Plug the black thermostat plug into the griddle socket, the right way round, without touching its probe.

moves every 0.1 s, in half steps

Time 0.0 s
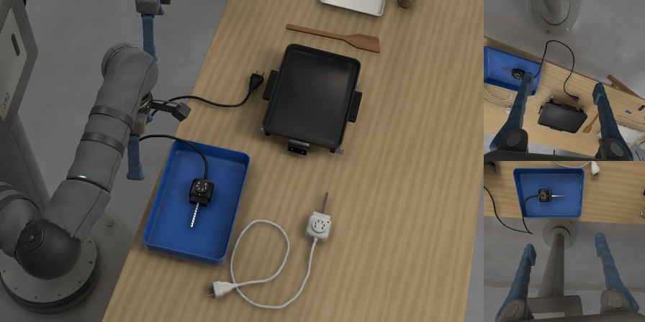C560 R468819440500600500494500400124e441768362 L470826519500600500506500600124e461783599

hold
R499500488 L505506491500496500500
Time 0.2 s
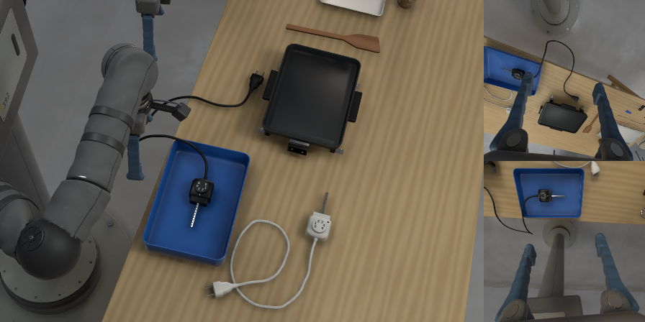C560 R468819440500600500494500400124e441768362 L470826519500600500506500600124e461783599

R495500470 L512514479502488500500
R492500440 L524528457504476500500
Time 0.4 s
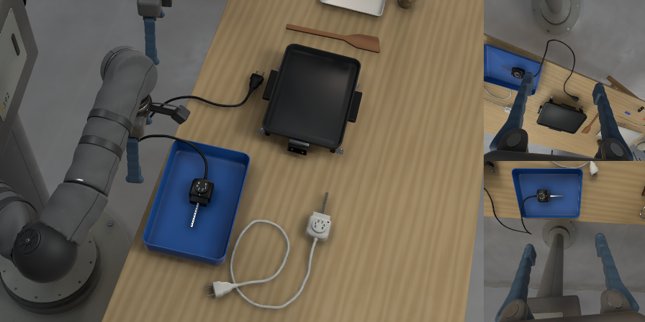C560 R468819437500600500494500400124e440768361 L471827517500600500502500600124e462784597

R487500413 L536540436506464497500
R485500393 L544550421506456497500
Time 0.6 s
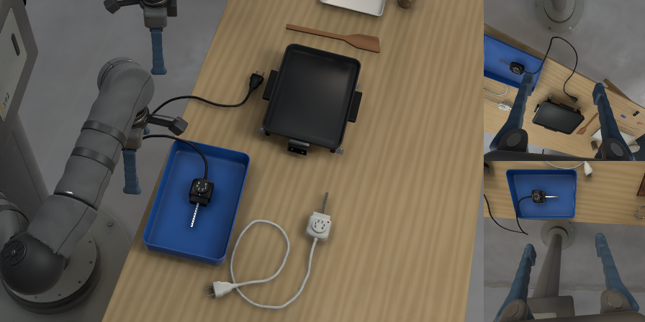C560 R467819430500600500494500400124e435769356 L474830511500600502491498600124e466785592

R484500383 L548556413506452497460
R483500393 L550556413506452497460
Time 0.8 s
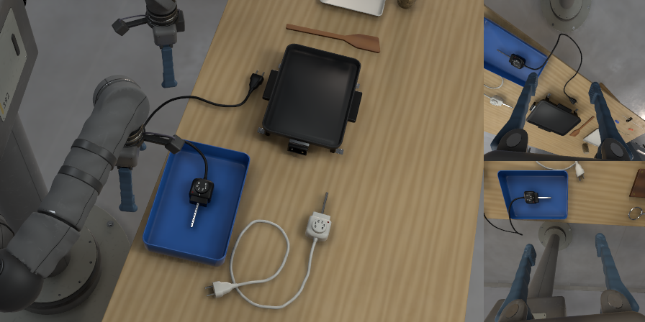C560 R465819420500600501494501400124e427770349 L478835504500600504478496597095e471787585

R487500411 L549558411506452499468
R490500441 L549558411508452499500e542540399
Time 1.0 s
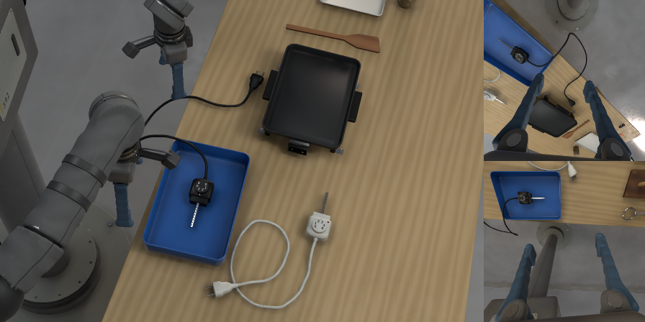C560 R464819413500600501494501400124e421771344 L482840497499600506465494593084e475789577

R495500468 L549558411506452499500
L550558413506452499500
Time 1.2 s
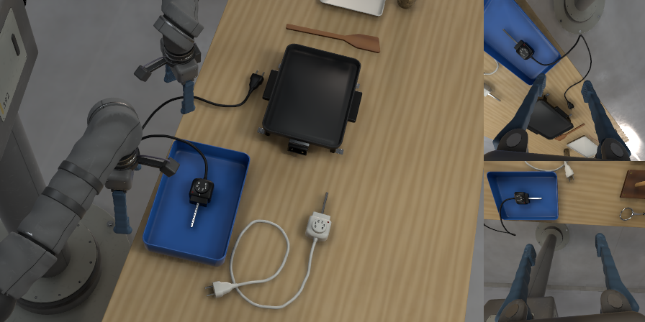C560 R464819410500600501494501400124e418771343 L487844490497600509452491587076e479793568

R500500496 L548556413506450499500
L549556411506450499500
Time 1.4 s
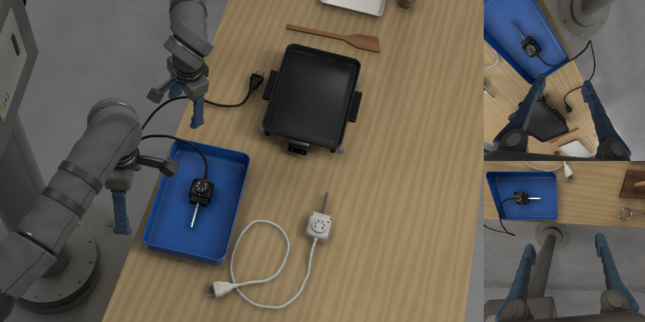C560 R464819410500600500494500400124e418771343 L491849482496599510440489579076e481796560

L549556411506450499500
L547560411506452501500
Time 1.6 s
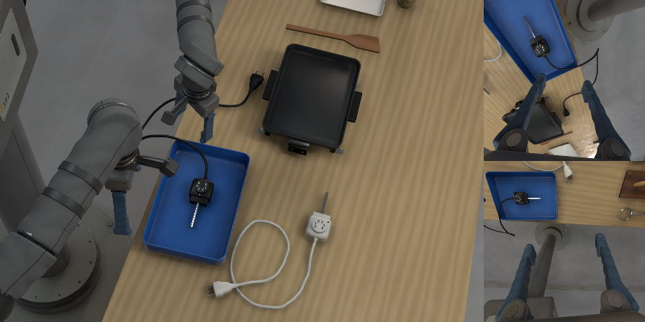C560 R464819410500600500494500400124e418771343 L495854475494599512429487570076e482798551

L548562413506452501500e502528397
L546566415504452502500
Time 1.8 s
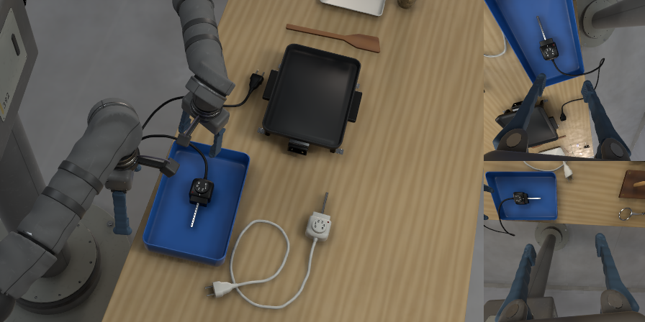C560 R464819410500600500494500400124e418771343 L499859468491599513421485559076e483801542

L542572419504452502500
L534582432504450504500
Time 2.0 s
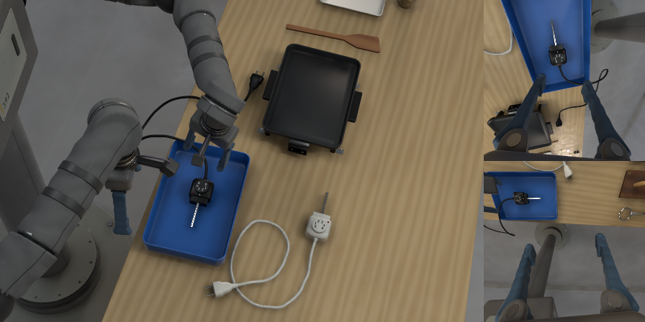C560 R464819410500600500494500400124e418771343 L502865461488598513413483547076e482803533

L523594446502450504500
L511592467502456502500
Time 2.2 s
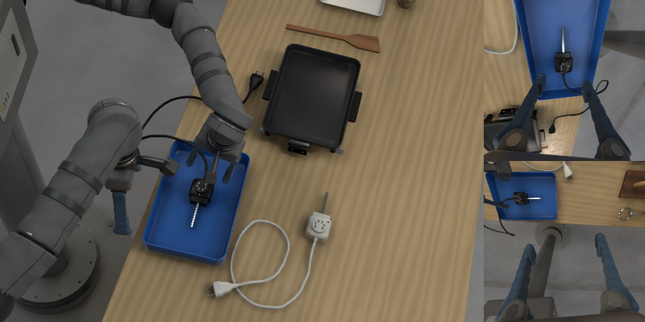C560 R464819410500600500494500400124e418771343 L504873457484598513408481534076e481808526

L500580484502464502500
L496556496500476500500e494532499
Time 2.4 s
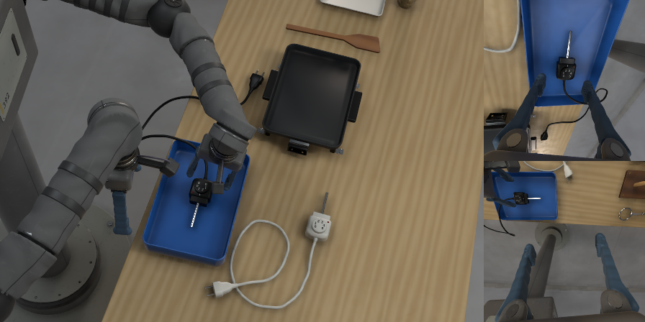C560 R464819410500600500494500400124e418771343 L504879456482598512405480524076e479812524

hold
hold
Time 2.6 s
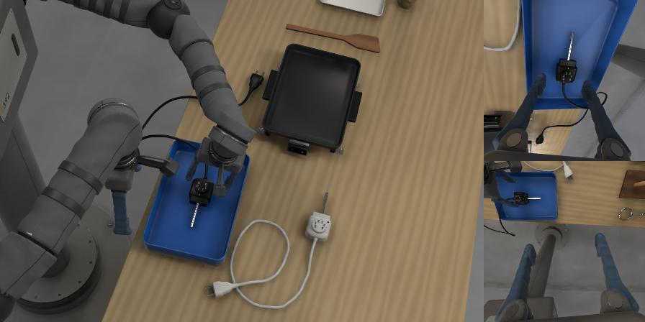C560 R464819410500600500494500400124e418771343 L503881456482598511404480521076e479814524

hold
L500502500500500500500
hold
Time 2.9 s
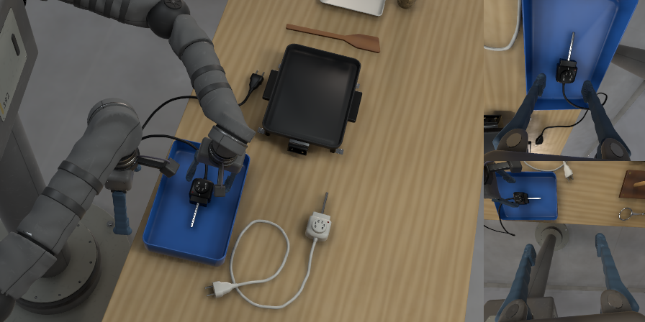C560 R464819410500600500494500400124e418771343 L503882456482598511404480521076e479814524

hold
L494508503498500500500
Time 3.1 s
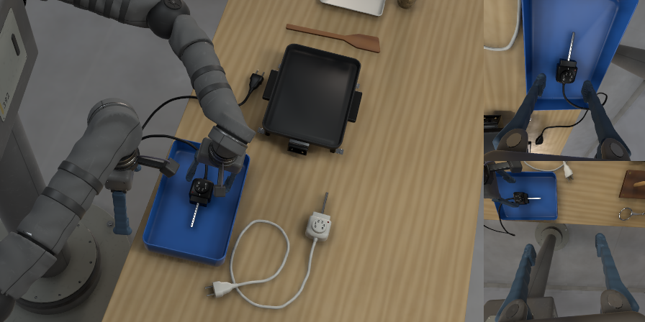C560 R464819410500600500494500400124e418771343 L503882456482598511404480521076e479814524

L490520505
L487538507496500500500
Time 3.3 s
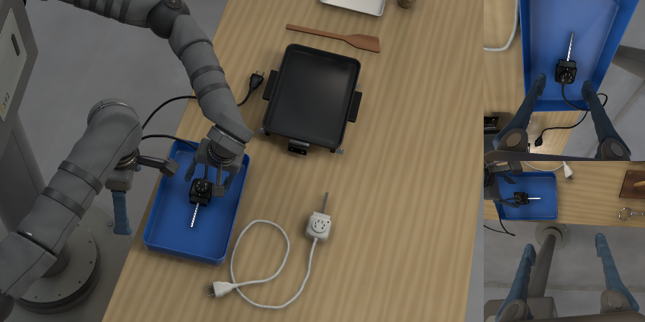C560 R464819410500600500494500400124e418771343 L502884456482598510404480521076e479815525

L487552507
L487562507
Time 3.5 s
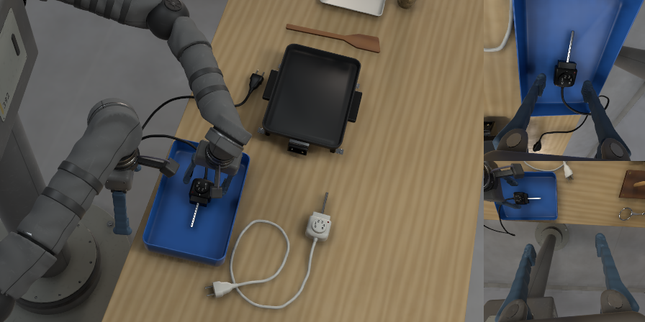C560 R464819410500600500494500400124e418771343 L501888457482598509404480521076e478818526

L487564507
L488556505
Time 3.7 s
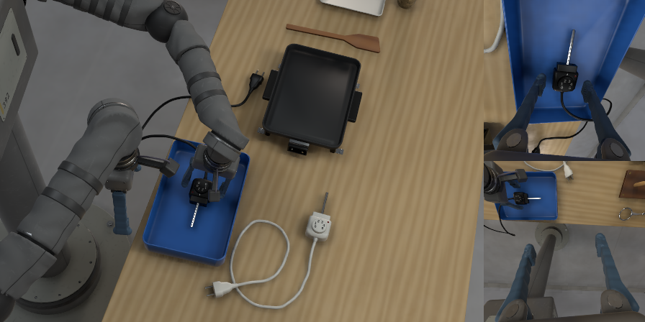C560 R464819410500600500494500400124e418771343 L500893457482598509404480521076e478821527

L490544505
L494528503
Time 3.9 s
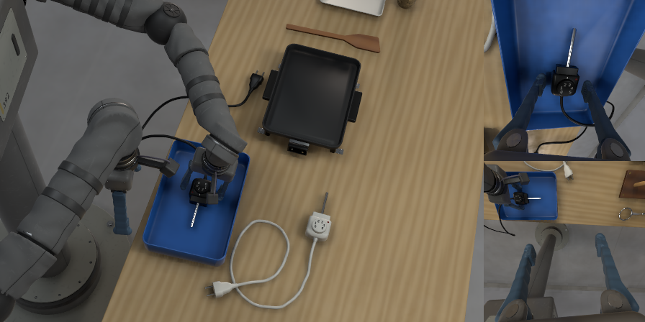C560 R464819410500600500494500400124e418771343 L499896458482598509404480521076e477824527

hold
hold
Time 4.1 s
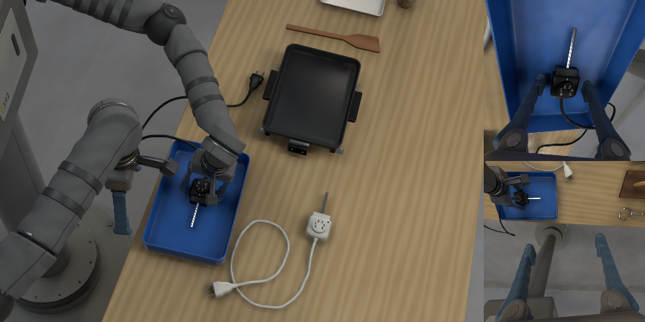C560 R464819410500600500494500400124e418771343 L499898458482598509404480521076e476825527

L500500500500500500464
hold
hold
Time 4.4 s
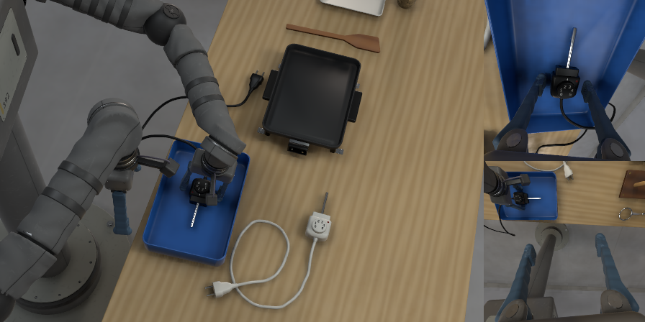C560 R464819410500600500494500400124e418771343 L499898458482598509404480521076e476825527

hold
hold
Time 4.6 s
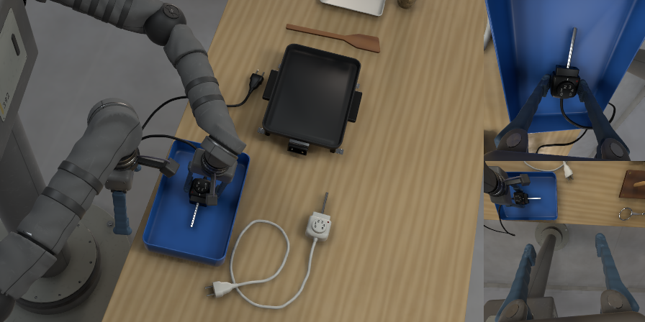C560 R464819410500600500494500400124e418771343 L499898458482598509404480521056e476825527

hold
hold
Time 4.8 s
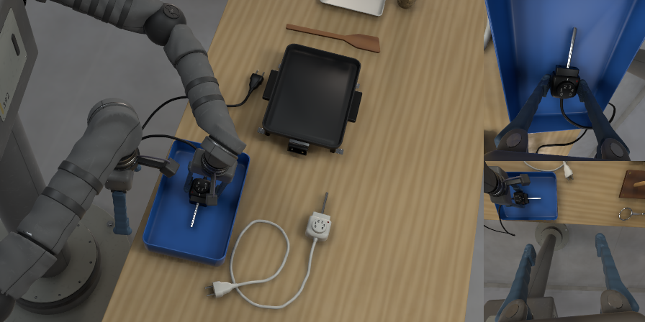C560 R464819410500600500494500400124e418771343 L499898458482598509404480521055e476825527

hold
L500480500
L500458500
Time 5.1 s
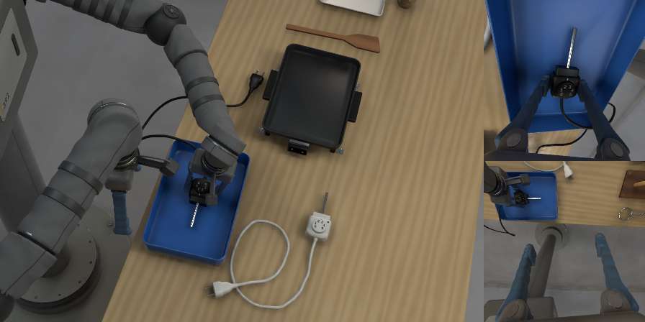C560 R464819410500600500494500400124e418771343 L499898458482598509404480522055e477824528

L500426500e513464511
L500406502e515452511
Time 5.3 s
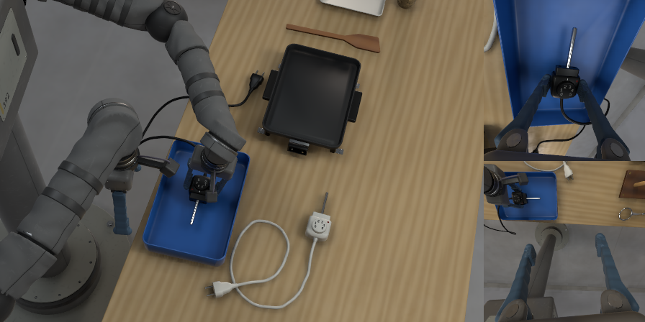C560 R464819410500600500494500400124e418771343 L499894458482598509404481521055e478822528

L500404500
L500420500
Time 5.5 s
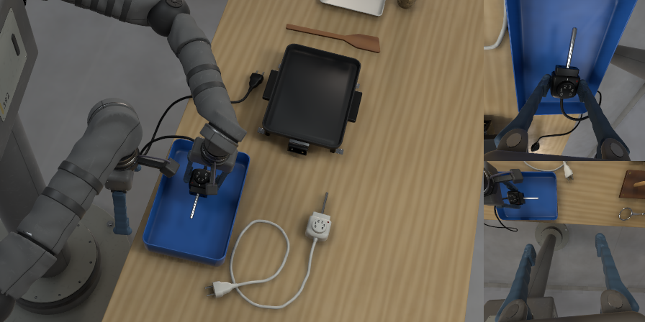C560 R464819410500600500494500400124e418771343 L499886458483598509404481521055e479818530

L500450500
hold
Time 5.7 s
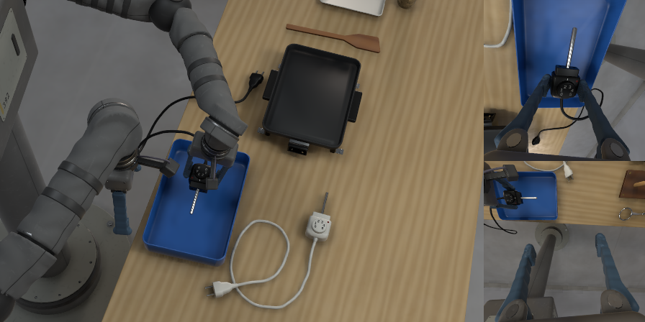C560 R464819410500600500494500400124e418771343 L499879458482598509404481521055e480814530

hold
hold
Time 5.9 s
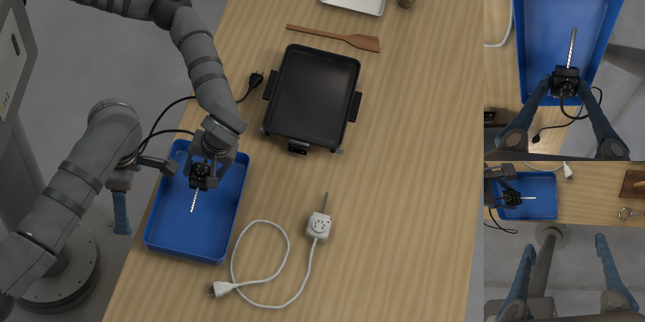C560 R464819410500600500494500400124e418771343 L499878458482598509404481521055e480814530

hold
L510482503500492500500
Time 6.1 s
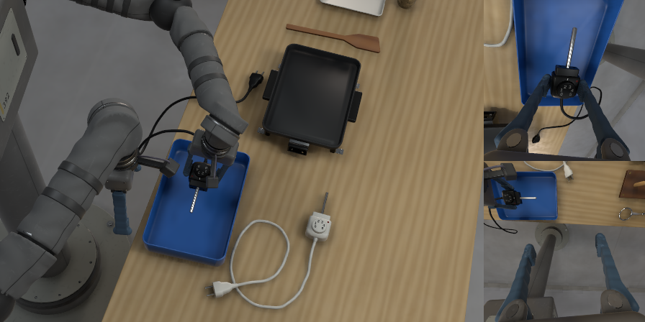C560 R464819410500600500494500400124e418771343 L499878458482598509404480521055e480814530

L523466506500484500500
L539446510500472500500
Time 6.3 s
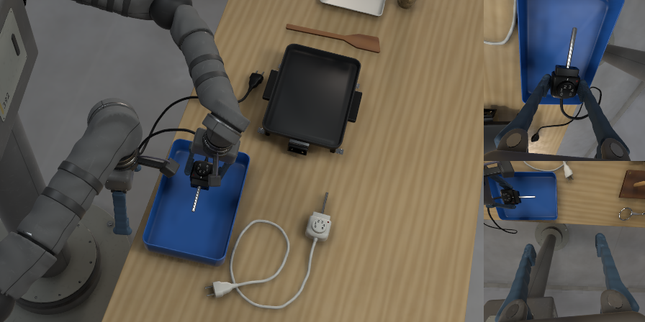C560 R464819410500600500494500400124e418771343 L501876458482598508404481518055e480812530

L548434513500462500500
L550428513498456500500
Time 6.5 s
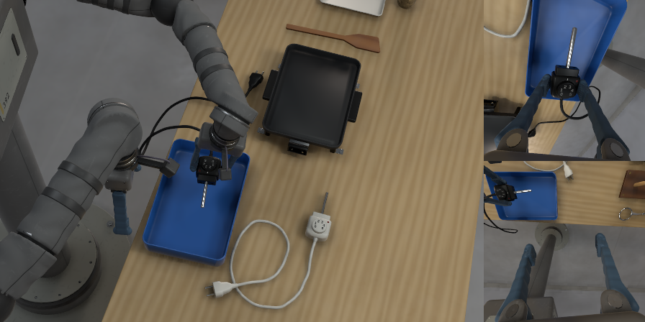C560 R464819410500600500494500400124e418771343 L504871459481598507402481509055e481809531

L550426513498452500500
L550430513498452500500e505472508
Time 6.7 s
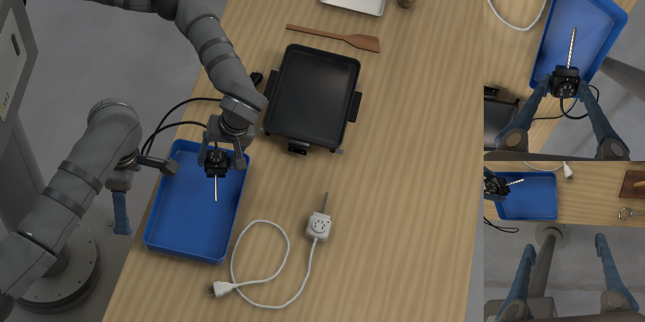C560 R464819410500600500494500400124e418771343 L508865460480598503402481495055e482806532

L550430513500452500500
L548432513500452500500
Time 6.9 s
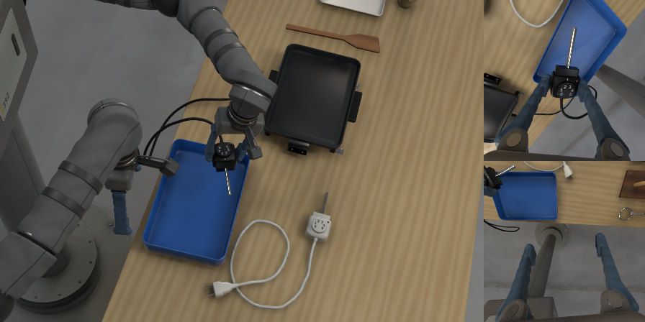C560 R464819410500600500494500400124e418771343 L513859462480598500404480482055e482804532

L550430513500452500500
L550430513498452500500
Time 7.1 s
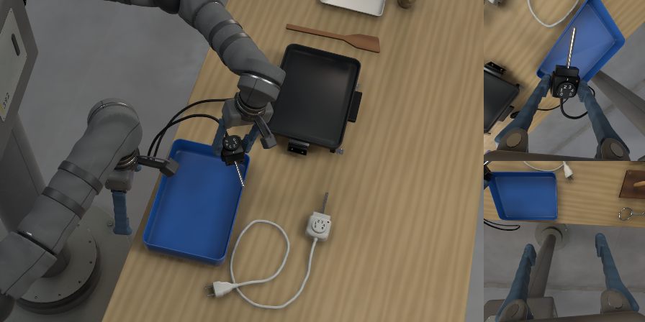C560 R464819410500600500494500400124e418771343 L517853463480598497407480469055e482801532

L547432511498452500500
L547436511498452500500
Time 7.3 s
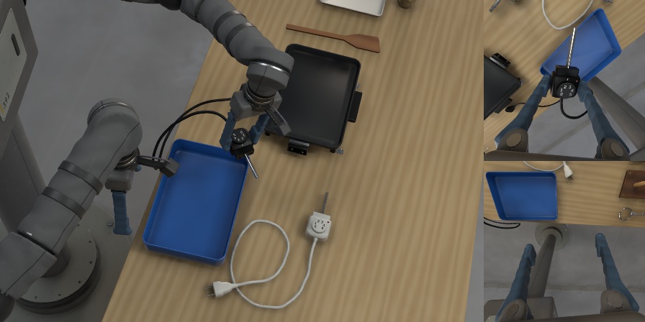C560 R464819410500600500494500400124e418771343 L521848464481598494412480456055e482798533

L545442510500452500500
L543448506500452500500
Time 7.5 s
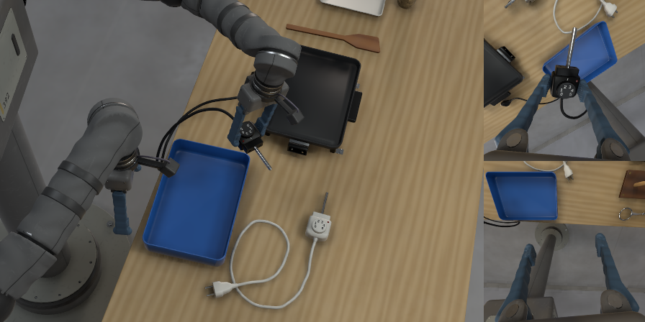C560 R464819410500600500494500400124e418771343 L525843465482598491419480445055e482795532

L538458502500452500500
L534466501500452498500
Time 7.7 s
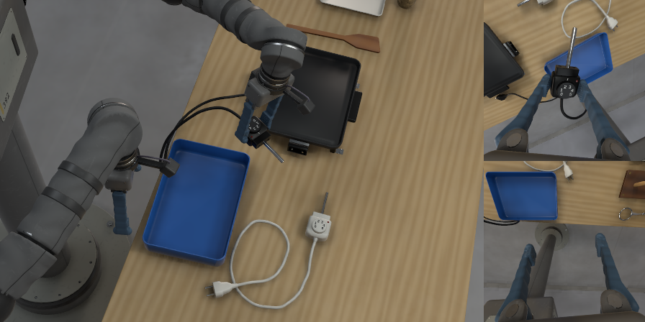C560 R464819410500600500494500400124e418771343 L528839465483598488428480434055e482793531

L532474499500452498500
L530478499498452498500
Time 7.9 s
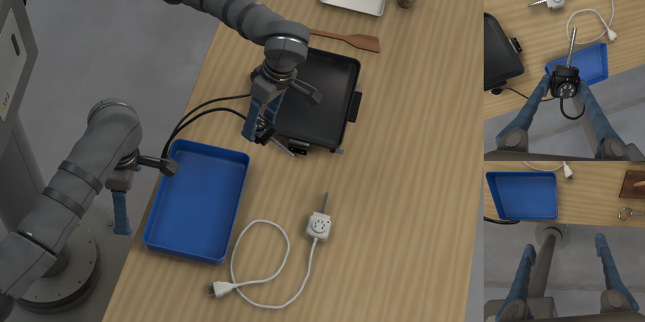C560 R464819410500600500494500400124e418771343 L530837465485598487435480427055e482792531

L528482497498452500500
L524486496498452500500e500496504
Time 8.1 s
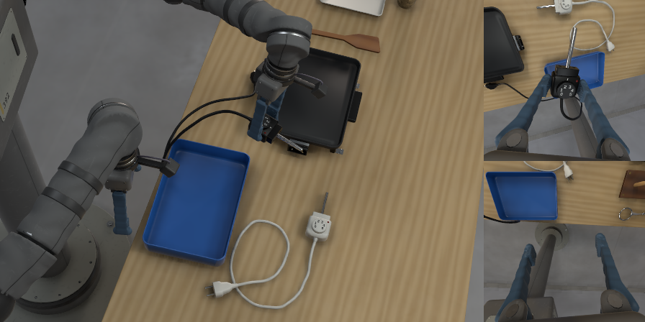C560 R464819410500600500494500400124e418771343 L533835465488598484448480417055e482792531

L523488494500452500500e501492506
L522490494500450498500
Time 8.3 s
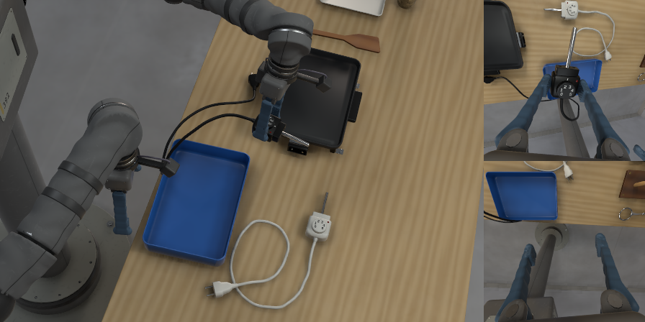C560 R464819410500600500494500400124e418771343 L535834464490598482460480410055e482792531

L522492494500450498500
L522494494498452498500
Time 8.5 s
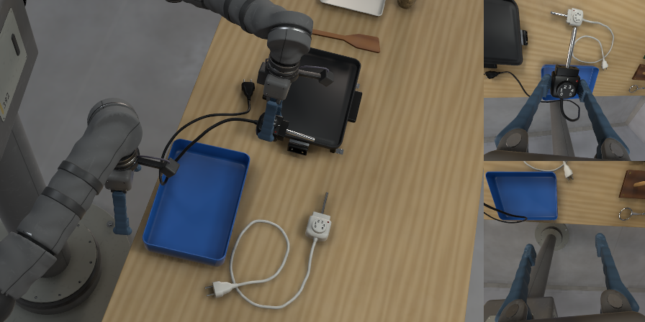C560 R464819410500600500494500400124e418771343 L536834464493598481470480407055e482792532

L522496494498452498500
L519498492498452498500e500500502
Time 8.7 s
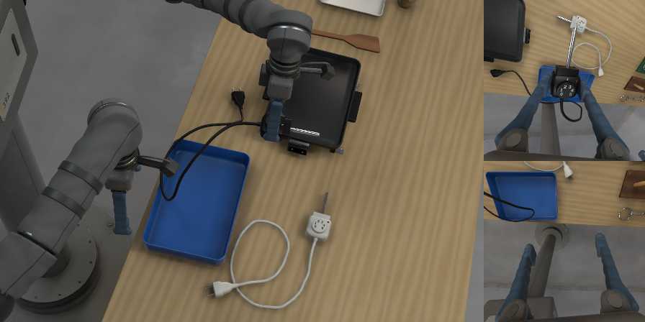C560 R464819410500600500494500400124e418771343 L538833463496598480483480404055e482792532

L519500492500452500500
L519500492500452500500
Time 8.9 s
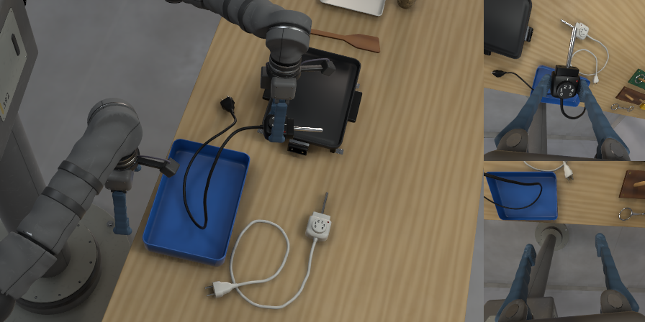C560 R464819410500600500494500400124e418771343 L540833463500598480500480402055e482792532

L517500490498452500500
L517502490498452498500e500500500
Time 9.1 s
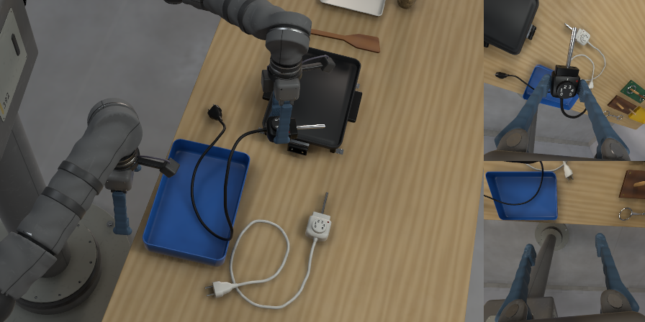C560 R464819410500600500494500400124e418771343 L542833462503598480514479403055e482792531

L517504492500452498500e500498500
L517506492500452498500e500494496
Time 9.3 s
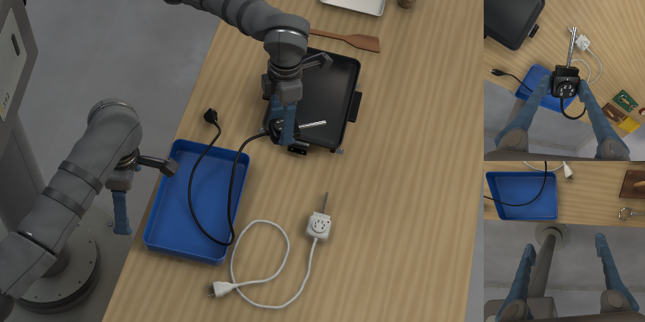C560 R464819410500600500494500400124e418771343 L543834461506598480527479406055e482792531

L517508492500452498500e499496494
L517510492500452498500e499498490
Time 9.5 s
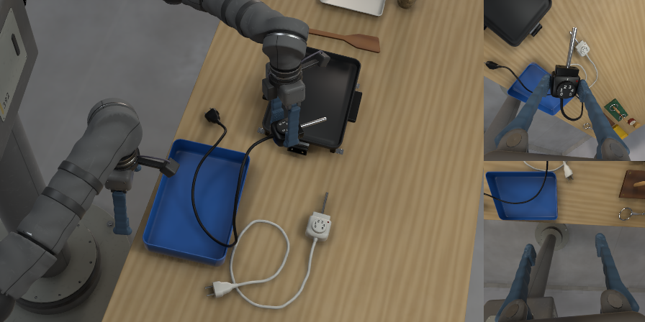C560 R464819410500600500494500400124e418771343 L545834460509598481540479411055e482792531

L517512492500452498500
L517514492500450498500
